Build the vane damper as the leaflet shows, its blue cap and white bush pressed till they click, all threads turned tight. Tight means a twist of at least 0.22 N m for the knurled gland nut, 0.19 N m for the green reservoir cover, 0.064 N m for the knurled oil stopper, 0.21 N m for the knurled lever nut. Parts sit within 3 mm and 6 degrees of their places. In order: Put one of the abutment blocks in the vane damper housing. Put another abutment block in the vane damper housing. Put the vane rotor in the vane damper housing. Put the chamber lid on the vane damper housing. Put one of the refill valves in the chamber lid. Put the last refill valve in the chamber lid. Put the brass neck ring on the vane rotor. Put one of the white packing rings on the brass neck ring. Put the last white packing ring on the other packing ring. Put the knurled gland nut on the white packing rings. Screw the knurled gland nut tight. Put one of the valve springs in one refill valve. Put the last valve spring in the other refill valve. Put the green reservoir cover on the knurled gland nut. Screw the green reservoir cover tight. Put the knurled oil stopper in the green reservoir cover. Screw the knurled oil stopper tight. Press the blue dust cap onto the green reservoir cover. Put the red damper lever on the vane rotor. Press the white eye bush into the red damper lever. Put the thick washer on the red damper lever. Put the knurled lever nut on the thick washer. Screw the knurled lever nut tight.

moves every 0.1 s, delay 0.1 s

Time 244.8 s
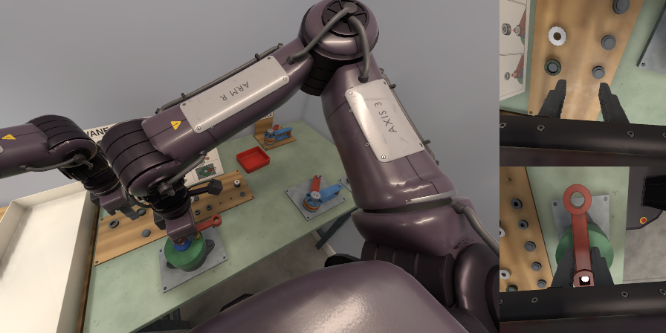C547 R462611292500600500545500411020e528517318 L409622312500600500559500419043e391525244

R501504499
R501503499
R501503499
R501504499
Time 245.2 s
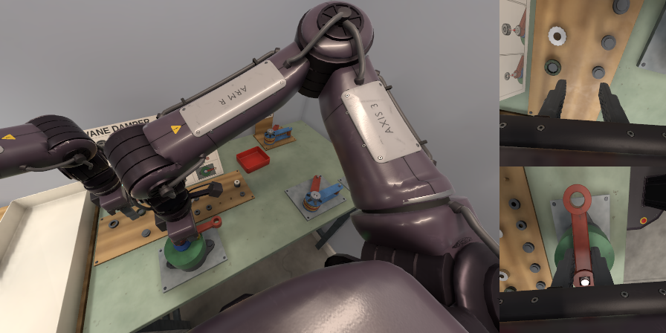C547 R462613292500600500545500411020e527518318 L409622312500600500559500419043e391525244

R501504499
R501503499
R501503499
R501503500
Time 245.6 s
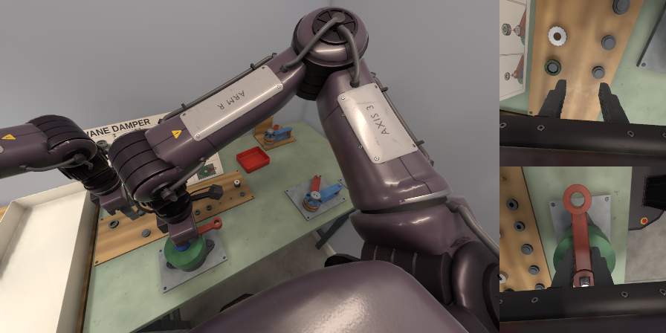C547 R462615292500600500545500411020e527519319 L409622312500600500559500419043e391525244

R501503500
hold
R501499499
hold
hold
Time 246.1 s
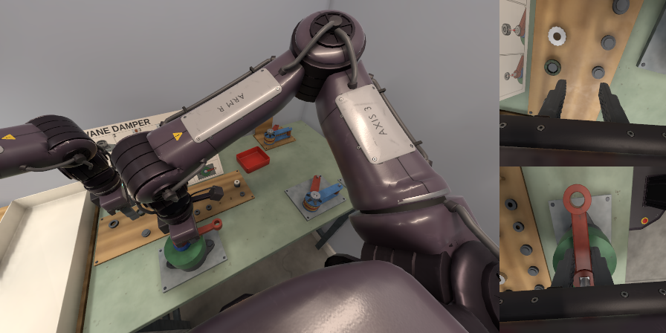C547 R462616292500600500545500411020e526520319 L409622312500600500559500419043e391525244

hold
hold
hold
R501499499500500500510
R501499499500500500509
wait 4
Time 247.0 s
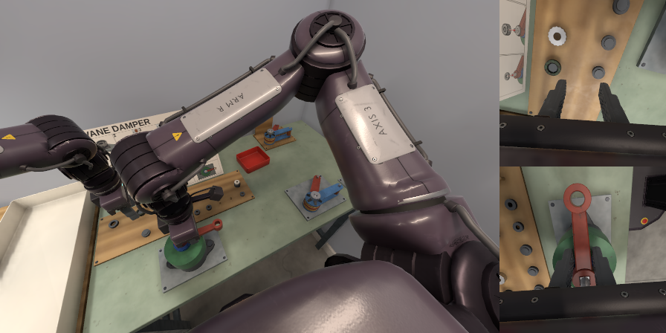C547 R462616292500600500545500411029e526520319 L409622312500600500559500419043e391525244

R502499500
R502492500
R502484500
R502475502
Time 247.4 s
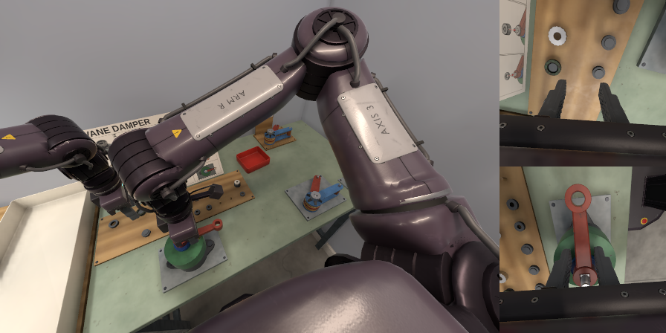C547 R462614292500600500545500411029e527519319 L409622312500600500559500419043e391525244

R504471507500498500505
R509479518500494500500
R513491529500489500500
R516502538500486500500
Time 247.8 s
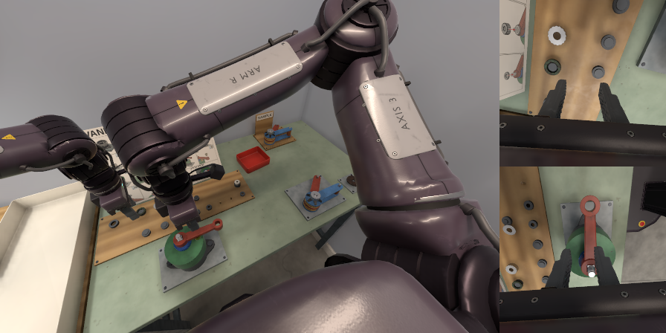C547 R464604298500600500551500414029e533515318 L409622312500600500559500419043e391525244

R518511542500485500500e520502505
R518517543500485500500e517504505
R518519543501484500500e514507506
R518520543501484500500e512509507
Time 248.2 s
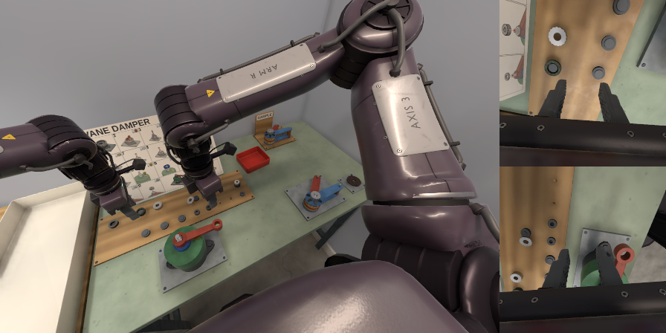C547 R471609317500600499569499428034e541515320 L409622312500600500559500419043e391525244

R518521543500484500500e509509506
R517521542500484501500e506510506
R518521542501485501500
R518521543501485500500e504519510
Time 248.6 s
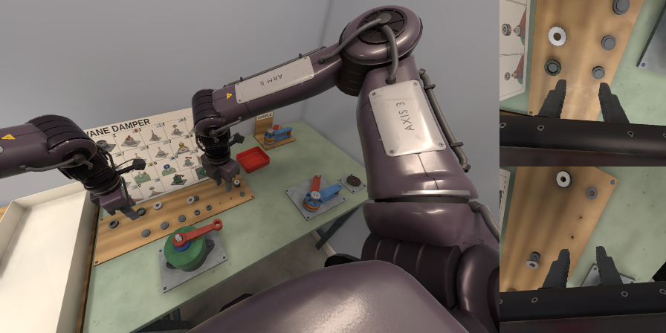C547 R479619336500600499584500446034e546519323 L409622312500600500559500419043e391525244

R517521542501484500500e504528513
R514521535501486500500e502526511
R512522527500489500500e500524509
R507519515500493500500e497518506
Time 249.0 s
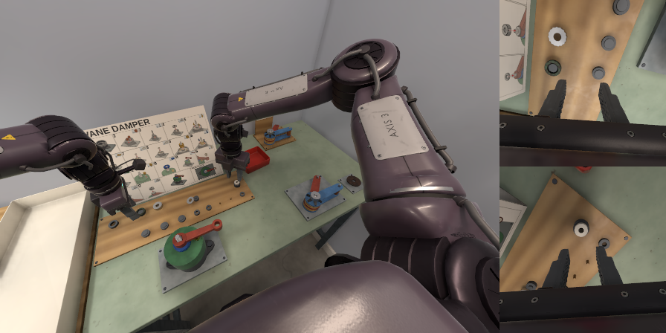C547 R485629354500600500594500466034e549529327 L409622312500600500559500419043e391525244

R503515505
R501508500501500500500
R500502499
hold
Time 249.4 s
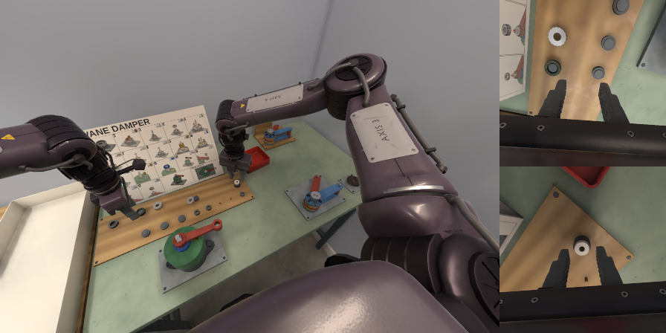C547 R486635357500600500595500470034e549534329 L409622312500600500559500419043e391525244

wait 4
R500498498
hold
hold
hold
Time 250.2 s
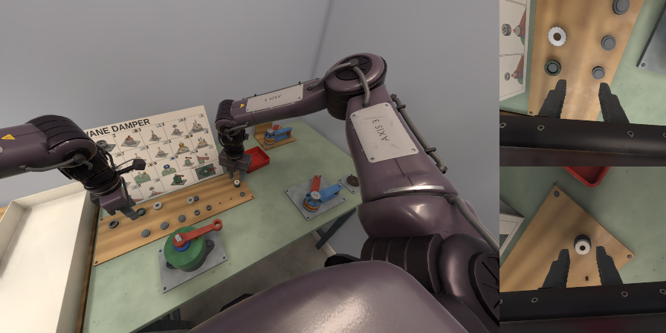C547 R486635357500600500595500469034e549534329 L409622312500600500559500419043e391525244

R501506499
R501512498
R501514498
R500513499
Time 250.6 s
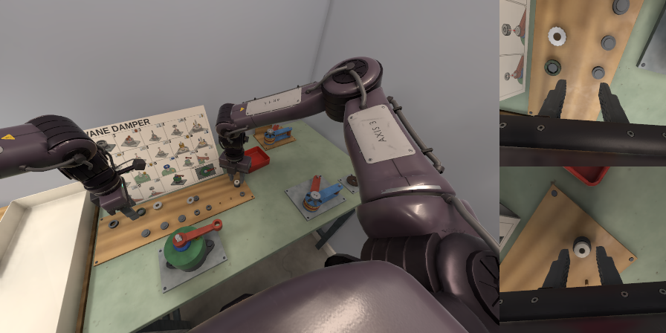C547 R486638356500600500595500470034e548535329 L409622312500600500559500419043e391525244

R500507499
hold
hold
R500499499500500501466
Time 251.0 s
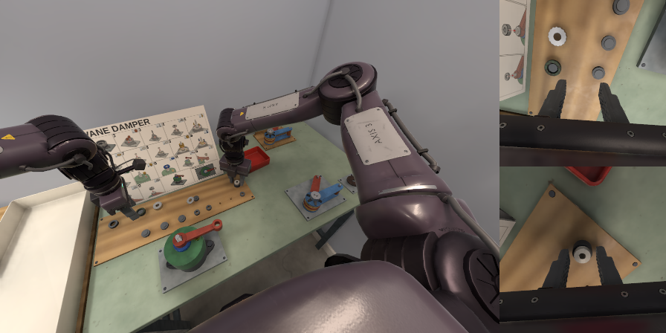C547 R486641356500600500595500470034e548537330 L409622312500600500559500419043e391525244

hold
R501500499
hold
hold
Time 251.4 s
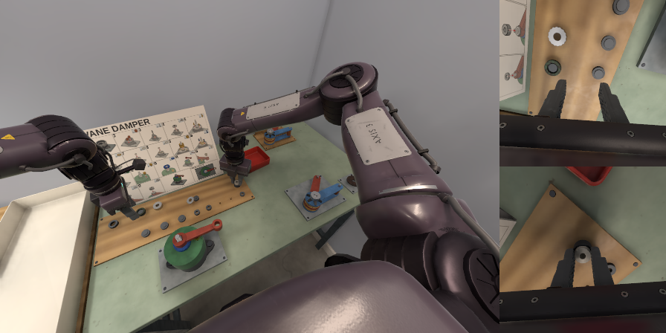C547 R486641357499600500595500470021e548537330 L409622312500600500559500419043e391525244

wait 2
R501499499
R501498499
R501491499
R500482498
R499472491501500499500
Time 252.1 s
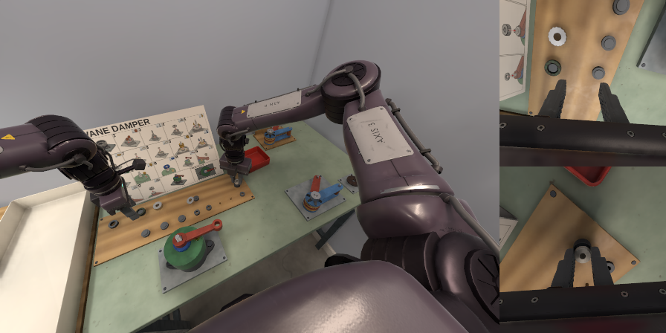C547 R486638356499600500595501470020e549537329 L409622312500600500559500419043e391525244

R498465482
R495464470501500498500
R494467460501500497500e496480493
R493469456501500497500e494480492
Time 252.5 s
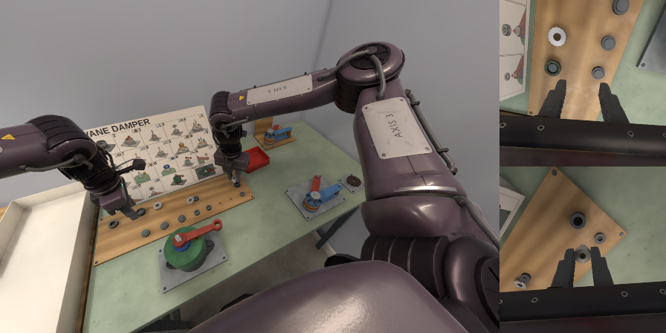C547 R484624347501600502595499469020e551530327 L409622312500600500559500419043e391525244

R493470455501500497500e491478490
R494470455500500497500e488472486
R493469455500500497500e486467481
R493471454501500497500e485471480
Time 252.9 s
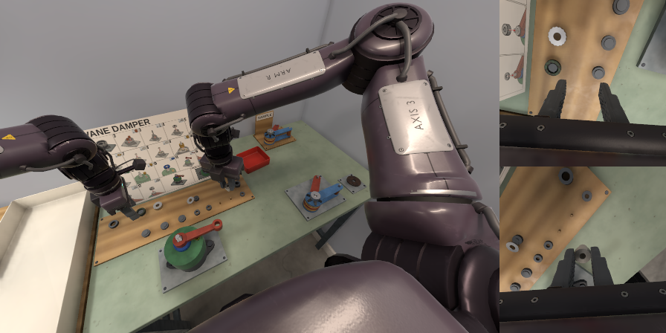C547 R482611327506600503595496469020e549518322 L409622312500600500559500419043e391525244

R493474454501500497500e485472479
R493481454500500497500e483479482
R493491455500500498500e482490489
R495504466500500499500
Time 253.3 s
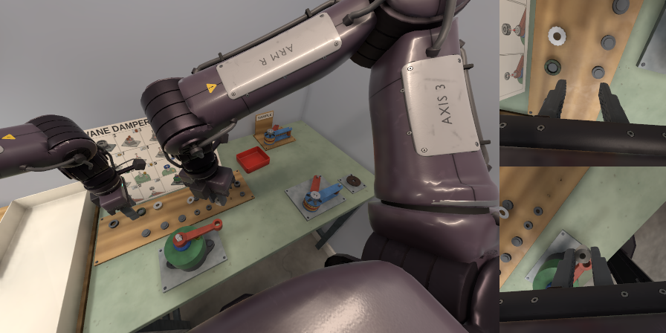C547 R478601307510599505595492469020e543506314 L409622312500600500559500419043e391525244

R498513480500500499500
R500517490
R500516497
R501509499
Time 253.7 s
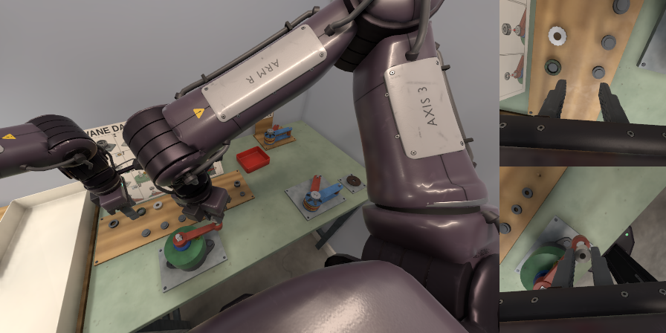C547 R477606299512599506595491469020e536507313 L409622312500600500559500419043e391525244

R501503499
hold
hold
hold
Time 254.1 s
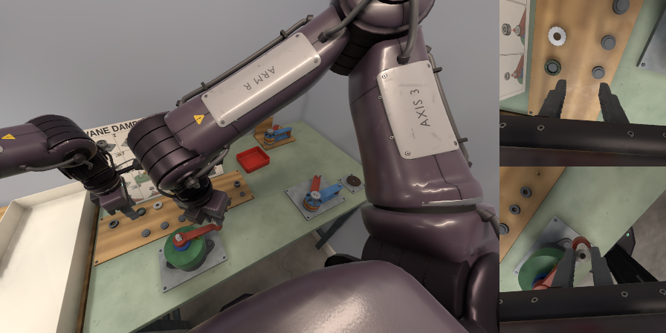C547 R477608299512599506595491469020e535508314 L409622312500600500559500419043e391525244

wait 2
R501501500
R501502499
hold
R501500499
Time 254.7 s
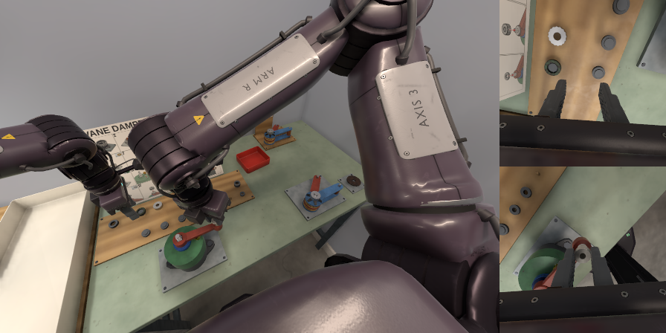C547 R477609299511599506595491469020e535509314 L409622312500600500559500419043e391525244

R500500499
R500501499500500501500
R501501499499500504500
R502501499497500506500
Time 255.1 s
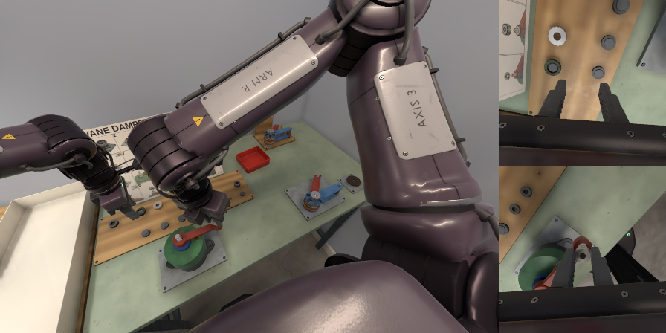C547 R477609299511599506595491469020e535509314 L409622312500600500559500419043e391525244

R502502500496500507500
R502502500496500508500
R502503500497500507500
R502504499498500505500
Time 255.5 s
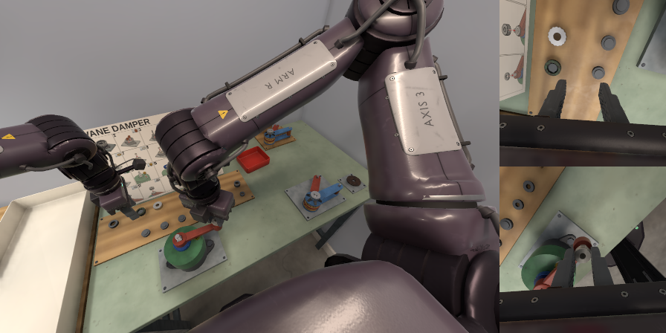C547 R477610299501600500595500470020e544512318 L409622312500600500559500419043e391525244

R502504499
R501504499
R501503499500500500500
hold
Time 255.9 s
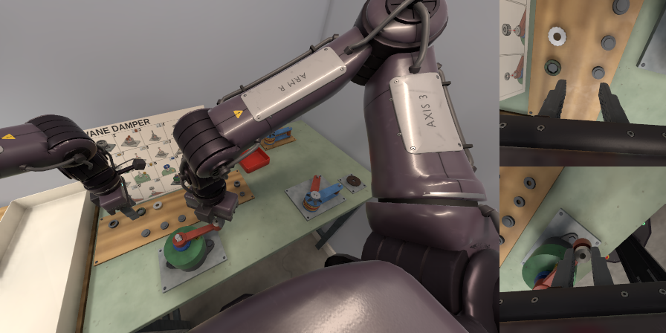C547 R477612299496600498595503469020e547514320 L409622312500600500559500419043e391525244

R501499499
hold
R501500499
R501502499
R501504499
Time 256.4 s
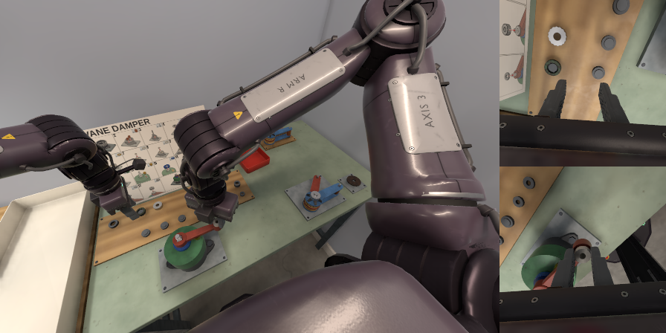C547 R477612299496600498595503469020e547514320 L409622312500600500559500419043e391525244

R501506499
R500507499
R500509499e495502501
R500510499
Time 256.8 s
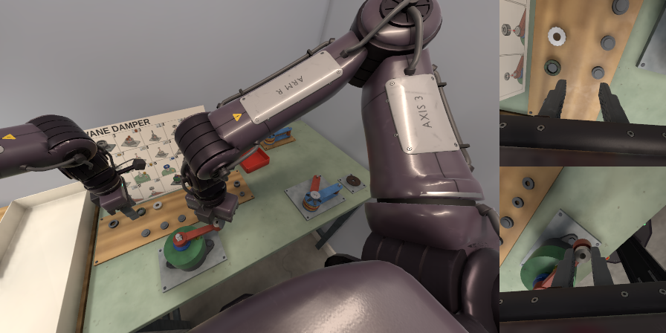C547 R477614300496600498595504469020e546515321 L409622312500600500559500419043e391525244

R500509498
hold
hold
hold
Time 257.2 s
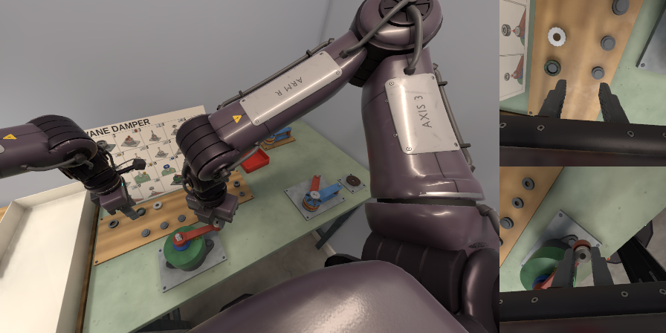C547 R477614300495600499595504469020e546515320 L409622312500600500559500419043e391525245

R500505498
R500503498
R500501498
R500500498500500500510
R500500498500500500509
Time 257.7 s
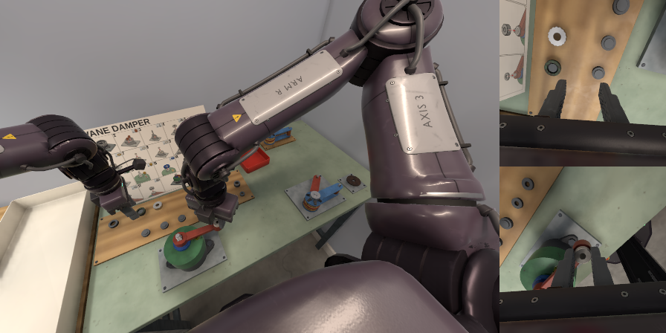C547 R477614300496600499595503469020e546514320 L409622312500600500559500419043e391525244

R500501498
hold
R499501498 L501500500
R499495499 L505501503501500499500
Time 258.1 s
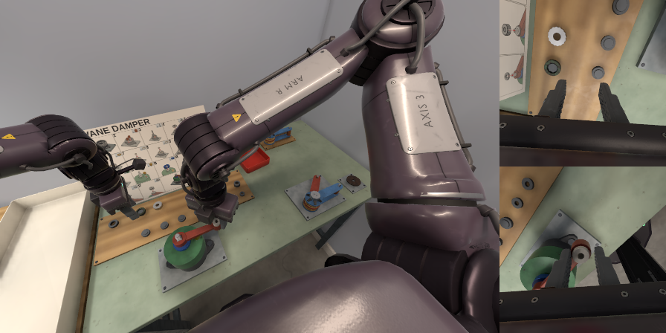C547 R477613300496600499595503469029e546514320 L409622312500600500559500419043e391525244

R500487500 L512503508502500497500
R503479503500501500500 L523506515504500495500
R508476507500503500500 L532509521505500494500
R516481517500508500500 L538510525506500492500
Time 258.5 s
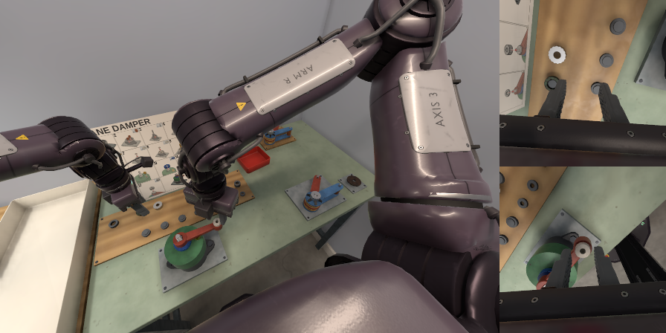C547 R478607301496600499595503468029e549512319 L416624318506600505559500419043e392527246

R523490527500513499500e525499498 L540511527506500491500
R528495534500515498500e526502498 L540511528506500491500
R530497537501516498500e526505498 L539511527507500492500
R529497536501517498500e524506499 L532513521506500493500
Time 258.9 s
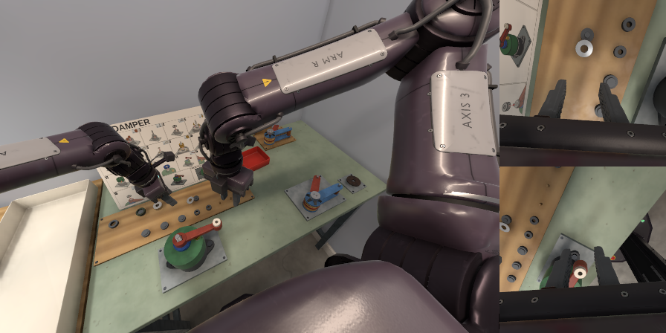C547 R488603314498600499587502450029e560512317 L433630330518597513559500419043e394534254

R527497533501515498500e520506499 L523515515505500494500
R520498525501511499500e513504499 L513515508
R512498515500507499500 L504513502
R505498506500504499500 L501507499
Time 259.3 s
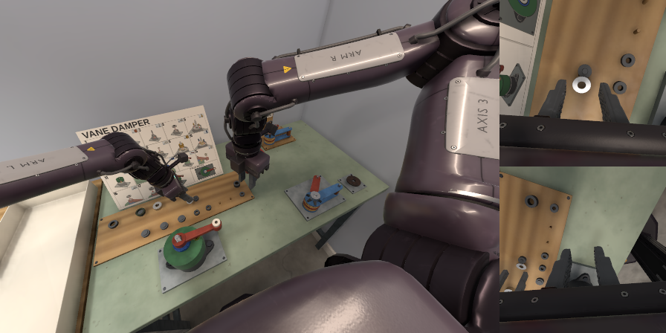C547 R498602327499600500575501434029e570514316 L442636336524595519559500419043e396541258

L499502498
hold
hold
hold
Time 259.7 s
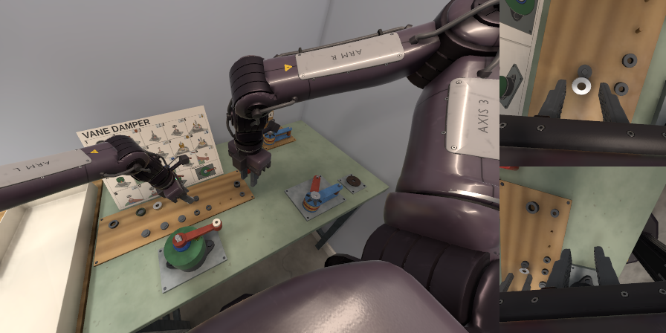C547 R499602328500600500573500432029e571514316 L442638336525595519559501419043e397542259

hold
hold
L499499498
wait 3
L500503499
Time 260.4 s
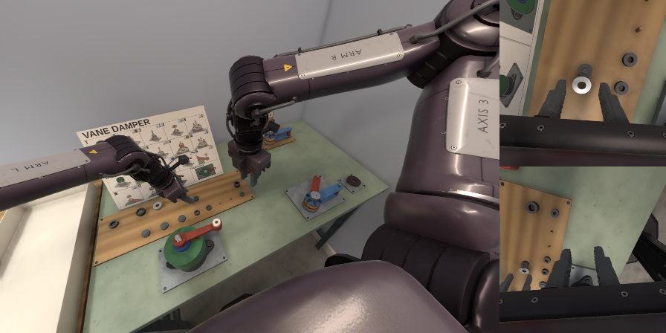C547 R499602328500600500573500432029e571514316 L442638336525595519559501420043e397542259

L499506499
L499511499501500500500
L499513499
L500512498
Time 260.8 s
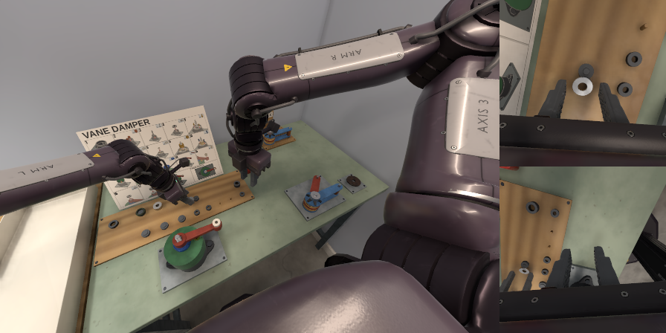C547 R499602328500600500573500432029e571514316 L441641336524595519559501419043e396543259

L500508498
L500503499
hold
hold
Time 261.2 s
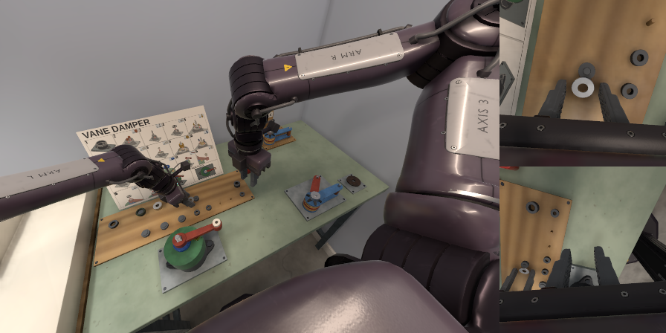C547 R499602328500600500573500432029e571514316 L441644336524595520559501420043e397546260

L500499499500500500460
L500500499500500500460
L500500499500500500460
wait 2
L500499498500500500467
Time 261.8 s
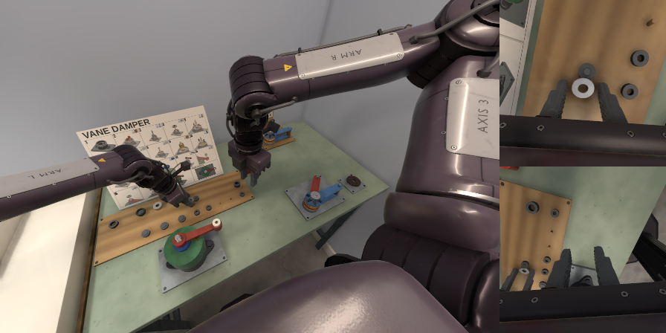C547 R499602328500600500573500432029e571514316 L441645336524595519559501420033e397546260

hold
hold
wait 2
L500497499
L500491499
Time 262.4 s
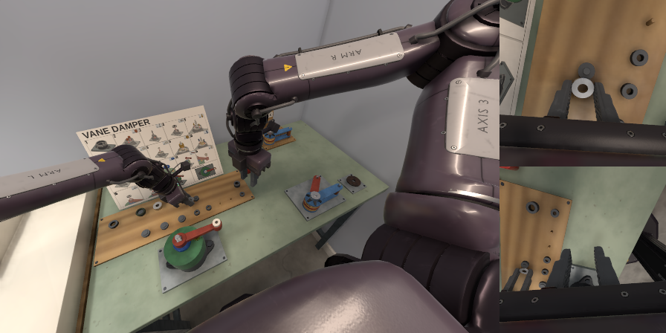C547 R499602328500600500573500432029e571514316 L441645336524595519559501419029e397546260

L500483498
L502472493500498501500
L503464486499495502500
L506463476497491504500
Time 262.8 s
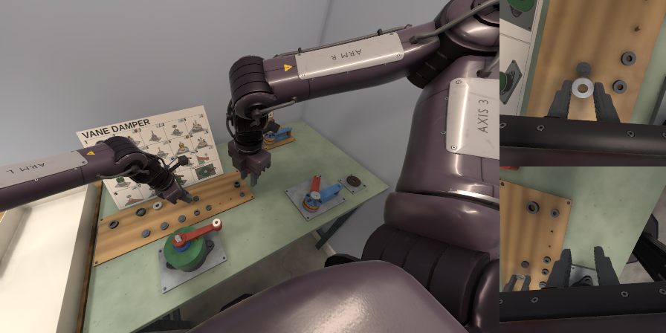C547 R499602328500600500573500432029e571514316 L442635334523595520561502421029e396542258

L508466466495487505500
L510467461494485505500e501477490
L510467460493485505500
L510467460493484505500
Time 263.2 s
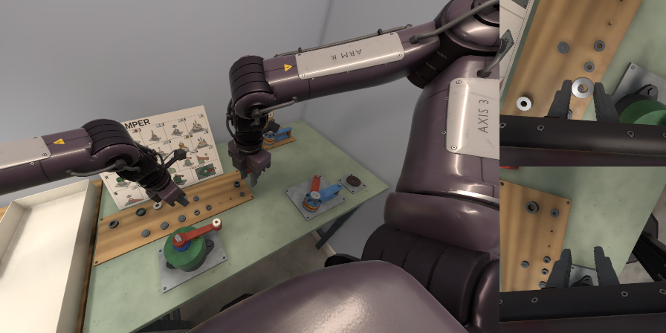C547 R499602328500600500573500432029e571514316 L446620320513598517576501434029e394531252

L510468459492484504500
L510473459492485504500e508477493
L511479460493485504500e513469491
L512487459493486503500e512473491
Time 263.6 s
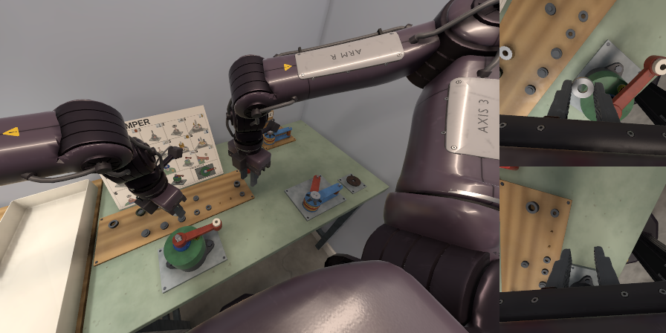C547 R499602328500600500573500432029e571514316 L450607303503600508589501454029e395522247

L511495459493487502500e506487494
R500500499 L508503471495491501500e501499500
L504507484e499503502
L501506493499499500500
